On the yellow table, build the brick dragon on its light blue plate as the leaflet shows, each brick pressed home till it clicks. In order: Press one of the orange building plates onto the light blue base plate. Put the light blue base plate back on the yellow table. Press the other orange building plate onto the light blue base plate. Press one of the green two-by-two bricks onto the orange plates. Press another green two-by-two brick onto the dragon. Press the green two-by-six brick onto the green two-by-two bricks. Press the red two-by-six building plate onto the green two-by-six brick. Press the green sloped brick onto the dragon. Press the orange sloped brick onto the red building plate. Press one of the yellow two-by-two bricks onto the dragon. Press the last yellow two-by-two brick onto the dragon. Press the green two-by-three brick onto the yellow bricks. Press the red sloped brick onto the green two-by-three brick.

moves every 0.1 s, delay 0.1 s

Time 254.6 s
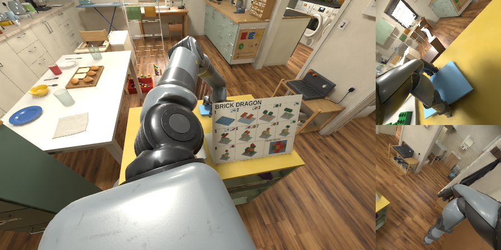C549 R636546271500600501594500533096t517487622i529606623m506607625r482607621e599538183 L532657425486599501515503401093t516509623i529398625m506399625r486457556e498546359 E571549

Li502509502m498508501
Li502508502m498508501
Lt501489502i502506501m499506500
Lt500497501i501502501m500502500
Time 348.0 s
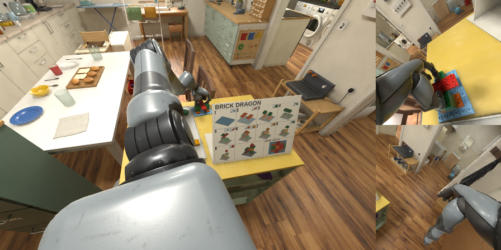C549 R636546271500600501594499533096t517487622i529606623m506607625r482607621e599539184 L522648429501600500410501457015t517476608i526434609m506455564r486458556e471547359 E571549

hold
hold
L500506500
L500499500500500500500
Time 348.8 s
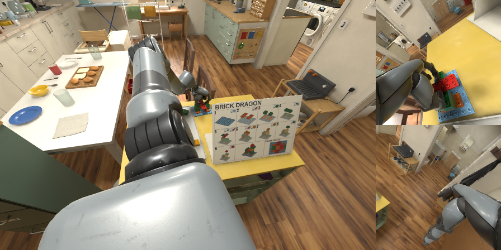C549 R636546271500600501594500533096t517487622i529606623m506607625r482607621e599539183 L522647428501600500410501457015t517476608i526434609m506455564r486458556e470545357 E571549

hold
hold
hold
L499500500
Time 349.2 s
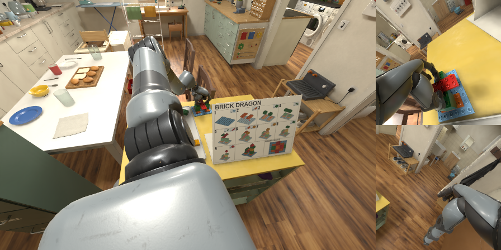C549 R636546271500600501594500533096t517487622i529606623m506607625r482607621e599539183 L522647428501600500410501457015t517476608i526435609m506455564r486458556e470545357 E571549

hold
hold
hold
hold
Lt501492497i499509496
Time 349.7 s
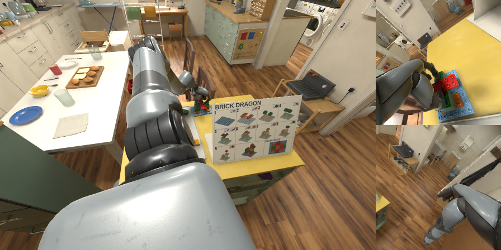C549 R636546271500600501594500533096t517487622i529606623m506607625r482607621e599539183 L522647428501600500410501457015t517476608i526435609m506455564r486458556e470545357 E571549

Lt500500499i500501500
L500499500t500501500i500499500
Lt500502500i500498500
Lt500503500i500497500
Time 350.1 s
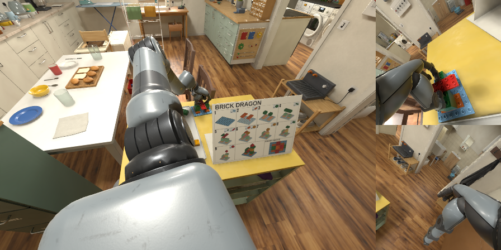C549 R636546271500600501594500533096t517487622i529606623m506607625r482607621e599539183 L522647428501600500410501457015t517476608i526434610m506455564r486458556e470545357 E571549

Lt500503500i500495500m500501504r500501504
Lt500501500m500500506r500502506
Lm500500506r500502508
Lt501500499m500500506
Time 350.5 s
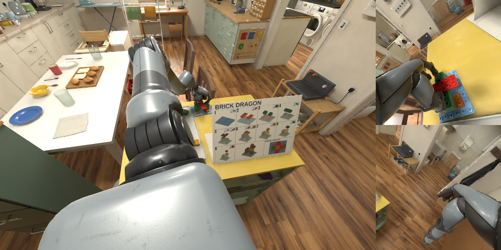C549 R636546271500600501594500533096t517487622i529606623m506607625r482607621e599539183 L522647428501600500410501457020t516479608i526430610m506456567r487459560e470545357 E571549

L500499499t501500499m500500505r500500504
L500497500m500501504
L500496500
L500494500r500500501
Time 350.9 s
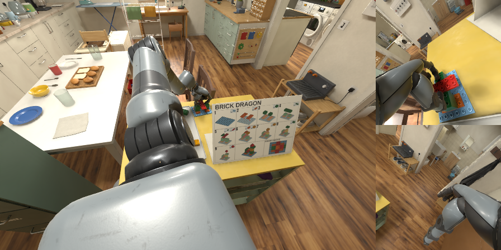C549 R636546271500600501594500533096t517487622i529606623m506607625r482607621e599539183 L522646428501600500410501457020t517479607i526429609m506456574r487460566e470545357 E571549

L500492500m500500501
L500492500
hold
hold
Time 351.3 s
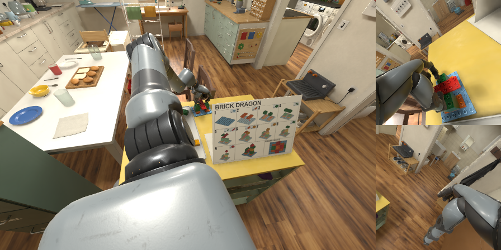C549 R636546271500600501594500533096t517487622i529606623m506607625r482607621e599539183 L522643428501600500410501457020t517479607i526429609m506457575r487460567e469543357 E571549

hold
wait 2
L500499499
hold
hold
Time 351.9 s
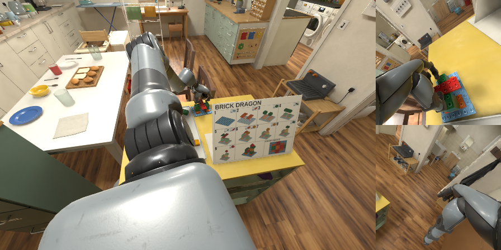C549 R636546271500600501594500533096t517487622i529606623m506607625r482607621e599539183 L522643428501600500410501457020t517479607i526429609m506456575r487460567e469542357 E571549

hold
L500495500
L500490500
L500488499
L500490499
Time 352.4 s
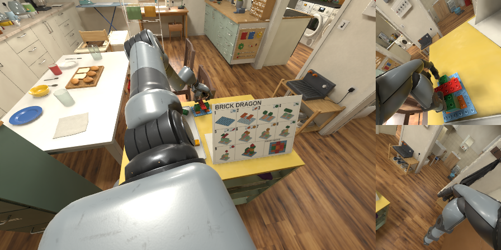C549 R636546271500600501594500533096t517487622i529606623m506607625r482607621e599539183 L522640428501600500410501457020t517479607i526429609m506456575r487460567e469541356 E571549

L500492500
L500495500
hold
hold
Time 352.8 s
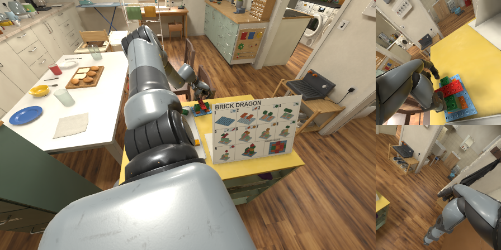C549 R636546271500600501594500533096t517487622i529606623m506607625r482607621e599539183 L522637428501600500410501457020t517479607i526429609m506456575r487460567e468538356 E571549

hold
Lt500500501i500499501
Lt500505507i501492509
Lt499517515i501479515
Lt499527514i502473512
Lt500528507i502479505
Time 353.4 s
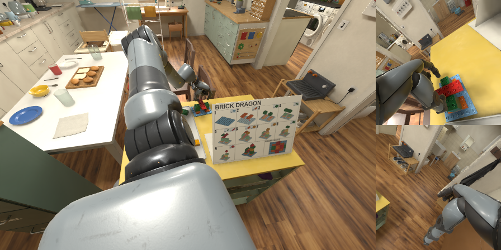C549 R636546271500600501594500533096t517487622i529606623m506607625r482607621e599539183 L522637428501600500410501457038t517489619i527413623m506456575r487460567e468538356 E571549

hold
Li501494499
Lt500503499
hold
L497498499t500496501i499510501
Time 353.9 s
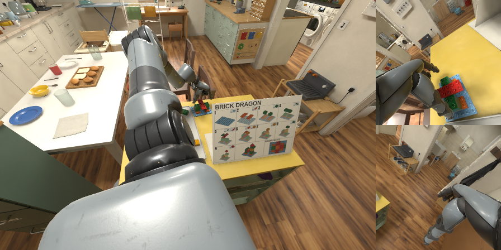C549 R636546271500600501594500533096t517487622i529606623m506607625r482607621e599539183 L522637428501600500410501457070t517512622i529395624m506456575r487460567e468538356 E571549

L491493498t500490501i498516501
L481492497t500485502i499514501
L470495495500501500500t500486501i499512500
L460499493t500487500i499512500
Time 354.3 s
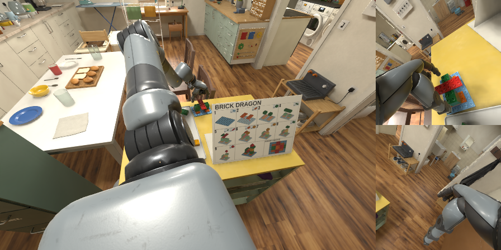C549 R636546271500600501594500533096t517487622i529606623m506607625r482607621e599539183 L516635427501600501409501457051t517501624i527410625m506456575r487460567e466535355 E571549

L452502492t500489500i499511500
L448505491499501501500t500490500i500505500
L448507491t500499500i500502500
L447508492t500491499i499511498m500500498r500500498
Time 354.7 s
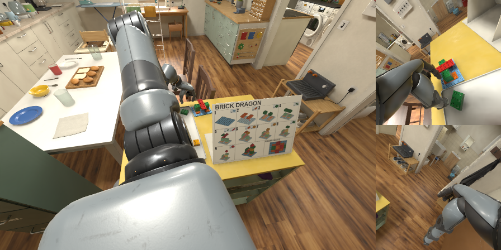C549 R636546271500600501594500533096t517487622i529606623m506607625r482607621e599539183 L496636424500600500409500459032t517488624i526422625m506456575r487460567e464530352 E571549

L447509491t500499500i500502500m500499500r500501500
L449510491t500497500m500499500r500500501
L451511492499501500500m500500501r500500501
L456512493
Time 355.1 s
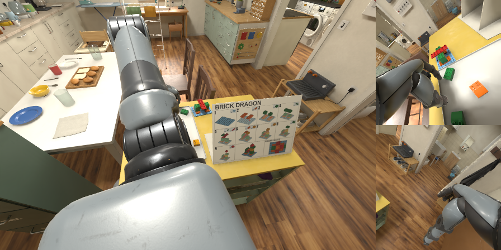C549 R636546271500600501594500533096t517487622i529606623m506607625r482607621e599539183 L474640420500600500409500459028t517485624i526425625m506456575r487460567e462530352 E571549

L464513494
L476514496
L487513497
L495510498500501501500
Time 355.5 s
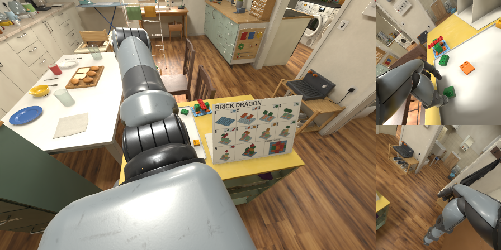C549 R636546271500600501594500533096t517487622i529606623m506607625r482607621e599539183 L460646418500600500408500460028t517484624i526424625m506456575r487460567e461537353 E571549

L498504499
hold
hold
hold
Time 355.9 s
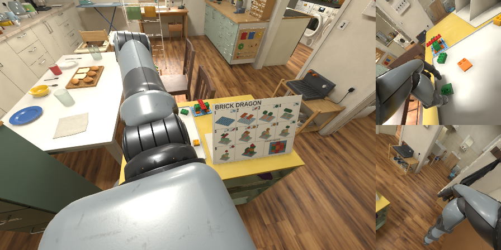C549 R636546271500600501594500533096t517487622i529606623m506607625r482607621e599539183 L459648418500600500408500461028t517484624i526424625m506456575r487460567e461539354 E571549

L501503500
L502507500500501500500
L502511500
L500514500e504514504
L500514499
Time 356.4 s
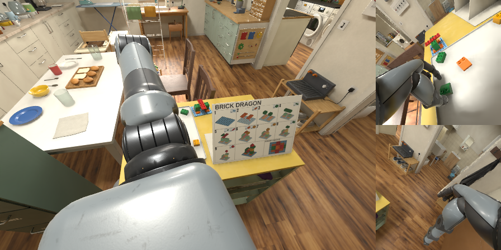C549 R636546271500600501594500533096t517487622i529606623m506607625r482607621e599539183 L460651418500600500408500462028t517484624i526424625m506456575r487460567e461542354 E571549

L501511500
L499507499
L500504499
hold
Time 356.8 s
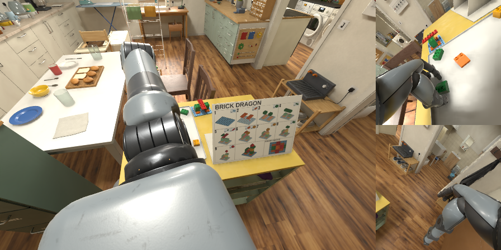C549 R636546271500600501594500533096t517487622i529606623m506607625r482607621e599539183 L460656417500600500408500461028t517484624i526424625m506456575r487460567e462546355 E571549

hold
hold
Lt500496500i500503500
Lt500491500i499509500
Lt500487500i499512500
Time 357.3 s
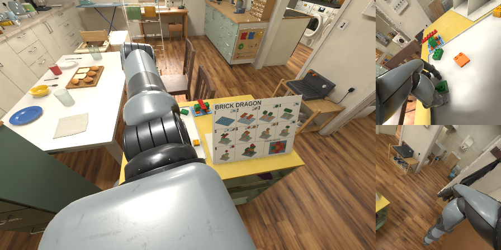C549 R636546271500600501594500533096t517487622i529606623m506607625r482607621e599539183 L460656418500600500408500461027t517484624i526424625m506456575r487460567e462546355 E571549

Lt500489500i499511500
L499501500t500497499i500504499m500500499r500500499
Lt501494498i500507497m500500497r500500497
Lt501491497i499510496
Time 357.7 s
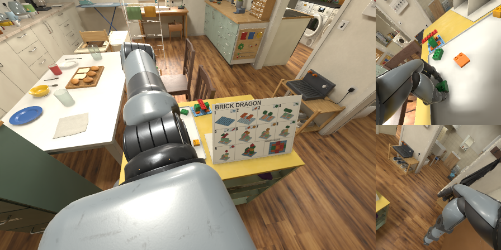C549 R636546271500600501594500533096t517487622i529606623m506607625r482607621e599539183 L460656418500600500408500461015t516475624i525432626m506456575r487460567e462546355 E571549

L499500497m500500497r500500497
L499499492t501490498i499510498m500500497r500500497
L498499484t502490498m500500497r500500497
L497499477m500500497r500500497
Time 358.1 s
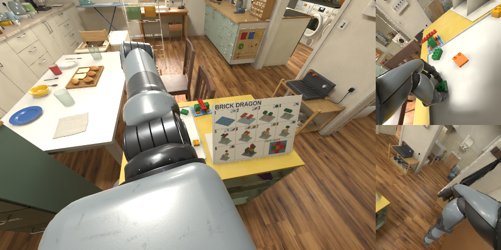C549 R636546271500600501594500533096t517487622i529606623m506607625r482607621e599539183 L459656416500600500408500461014t516475623i525433624m506456571r487460563e462545355 E571549

L495500470m500500497r500500497
L495501468
L496502470t502491498i499509497m500500497r500499498
L497502475
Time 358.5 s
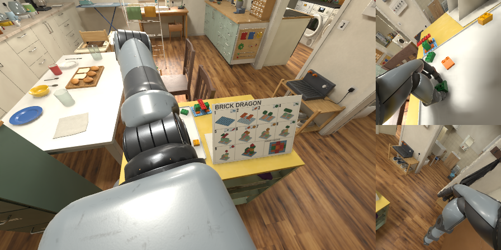C549 R636546271500600501594500533096t517487622i529606623m506607625r482607621e599539183 L457655405500600500408500461011t516473623i525435624m506456567r487460559e461538354 E571549

L497502482m500500497r500499498
L498501489
hold
Lt502493499i500506499m500499500r500499500
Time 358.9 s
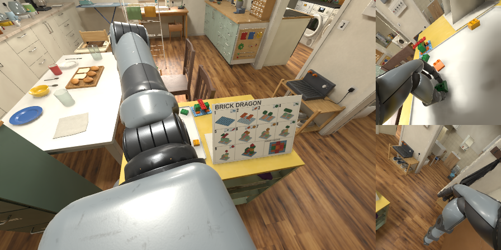C549 R636546271500600501594500533096t517487622i529606623m506607625r482607621e599539184 L456655397500600501408500461011t516473623i525436624m506456564r487459557e461534353 E571549

hold
hold
L500501500t502496499i500503499
L500500500500500500500t501499500i500501500
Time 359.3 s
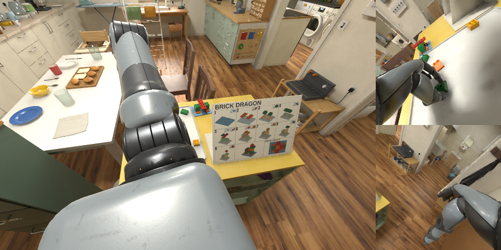C549 R636546271500600501594500533096t517487622i529606623m506607625r482607621e599539183 L456655397500600500408500461012t516473623i525435624m506455564r487458557e461534352 E571549

L500500500t500501500i500499500
L500499500t500501500i500499500
L500494500t500502500i500498500
L500488500t500503500i500498500
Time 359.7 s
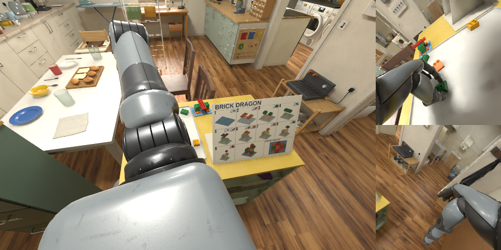C549 R636546271500600501594500533096t517487622i529606623m506607625r482607621e599539183 L456655397500600500408500461014t516474623i525434624m506455564r487458557e461534352 E571549

L500487500500503500500t500506500i501494500m500501502r500501502
L501490500500508500500t500507500i501493500m500501505r500501505
L501493501500517500500i500493500m500500506r500502506
L500496500500525499500m500500506r500501506
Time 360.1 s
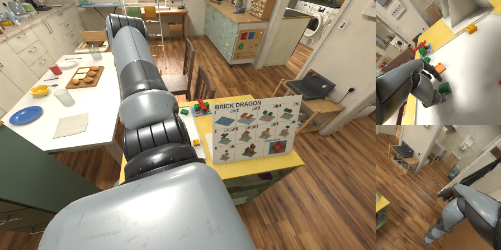C549 R636546271500600501594500533096t517487622i529606623m506607625r482607621e599539184 L456650397499600501406500466021t516479623i526429624m506456566r487459559e461530351 E571549

L500497500499530499500m500500506r500501505
L500497500499532500500r500500503
L501497500499533500500
L501497499499533499500
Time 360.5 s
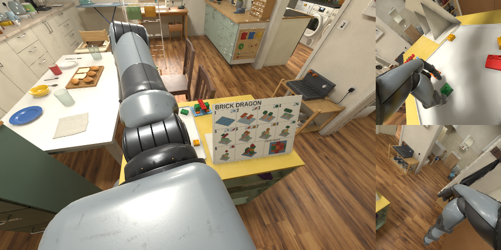C549 R636546271500600501594500533096t517487622i529606623m506607625r482607621e599539183 L457649397500600501400500508026t516482623i526425625m506456574r487460566e461535352 E571549

L501497500499533499500
L501497501500533500500
L501497500500533500500
L501497500499533500500
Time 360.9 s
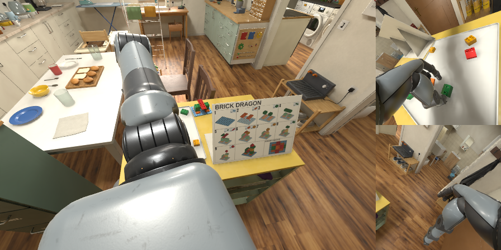C549 R636546271500600501594500533096t517487622i529606623m506607625r482607621e599539183 L457647397500600500417500555026t516482623i526425625m506456574r487460566e461541354 E571549

L502497500499532500500
L501497500500530500500
L501500500500523500500
L500502500499514500500
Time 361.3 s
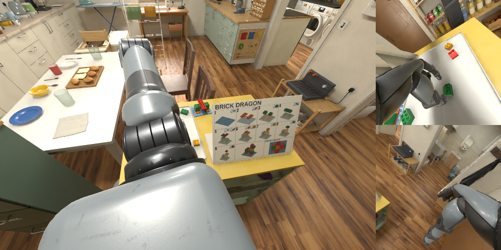C549 R636546271500600501594500533096t517487622i529606623m506607625r482607621e599539183 L457646397500600501451500587026t516482623i526425625m506456574r487460566e463544355 E571549

L501502500499506500500
hold
L500500500500500500500
hold
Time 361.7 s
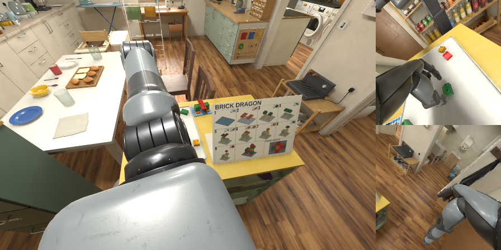C549 R636546271500600501594500533096t517487622i529606623m506607625r482607621e599539183 L458647397500600500463500593026t516482623i526425625m506456574r487460566e463545355 E571549

hold
L500504499500496500500
L500509499500493500500
L500513499500494500500
L501514499
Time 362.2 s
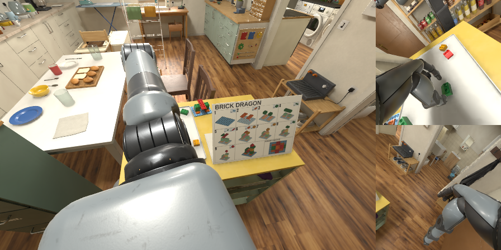C549 R636546271500600501594500533096t517487622i529606623m506607625r482607621e599539183 L458649397500600500458500591026t516482623i526425625m506456574r487460566e463547355 E571549

L501513499
L500509500
L500506500
L500503500
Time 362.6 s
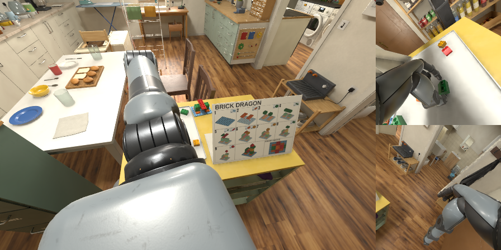C549 R636546271500600501594500533096t517487622i529606623m506607625r482607621e599539183 L458654396500600499457501590026t516482623i526425625m506456574r487460566e463551355 E571549

hold
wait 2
Lt500495500i499505500
Lt500489500i499510500
Lt500488500i499511500
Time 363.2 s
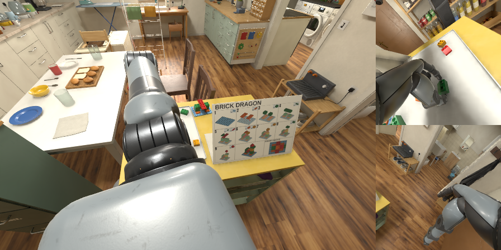C549 R636546271500600501594500533096t517487622i529606623m506607625r482607621e599539183 L458655396500600500457500590025t516482623i526426625m506456574r487460566e463552355 E571549

Lt500490500i499511500
Lt501497499i500504499
Lt502487496i499514495m500500498r500500498
Lt504476492i498523490m500500497r500500497
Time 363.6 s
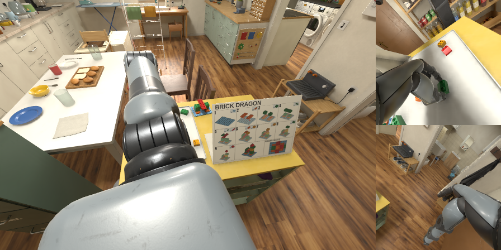C549 R636546271500600501594500533096t517487622i529606623m506607625r482607621e599539183 L458655396500600500457500590015t516475624i525432626m506456574r487460566e463552356 E571549

Lt504474491i498525490
L500496500500501500500t505472490i498526489m500500497r500500497
L501489501500502500500m500500497r500500497
L506484503500507500500m500500497
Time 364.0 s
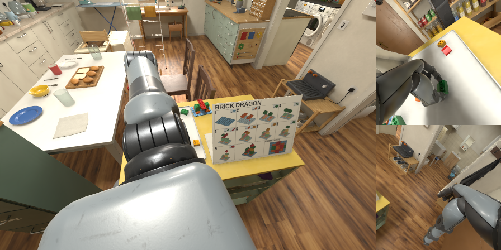C549 R636546271500600501594500533096t517487622i529606623m506607625r482607621e599539183 L458654396500600500457500590013t514474623i525434624m506456571r487460563e463551355 E571549

L512484506500516500500t507473491m500500497r500500497
L518487509500525500500
L520489511500530500500m500500497r500499497
L521491511500533500500
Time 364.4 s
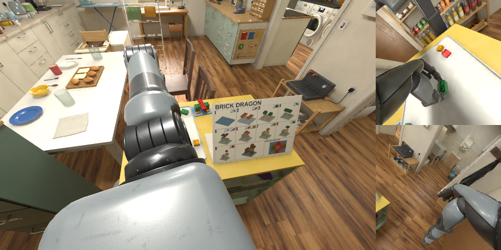C549 R636546271500600501594500533096t517487622i529606623m506607625r482607621e599539183 L463648399500600500478500598013t514474623i525434624m506456567r487460559e465548356 E571549

L521492510499533500500m500500497
L521492511499533500500m500499498r500499499
L521492511500534501500e515494502
L521493511500534500500
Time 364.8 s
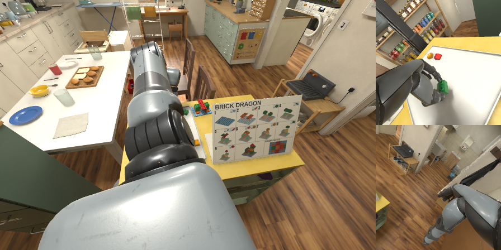C549 R636546271500600501594500533096t517487622i529606623m506607625r482607621e599539183 L471644403501600500527500596013t514474623i525434624m506456564r487459557e470548357 E571549

L522493511500533500500
L522494510500533500500
L521494511500534500500
L521494511500534501500t508473491r500499499
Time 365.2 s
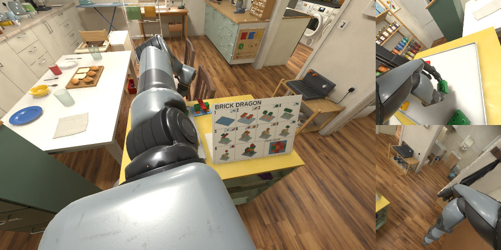C549 R636546271500600501594500533096t517487622i529606623m506607625r482607621e599539183 L480641408501600500570500571013t514474623i525434624m506455564r487458557e475544358 E571549

L521494510500533501500
L522494510500533500500
L522494510500533500500
L522495510500533500500
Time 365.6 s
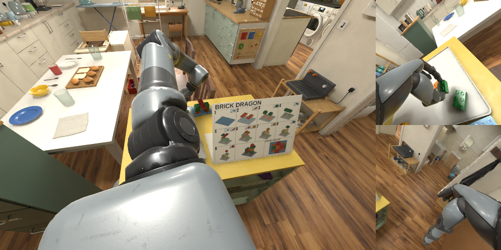C549 R636546271500600501594500533096t517487622i529606623m506607625r482607621e599539183 L489639413500600499596500528013t515474623i525434624m506455564r486457556e477541358 E571549

L521495510500533500500
L521495511501533500500
L522496511501534500500
L522497510500534500500
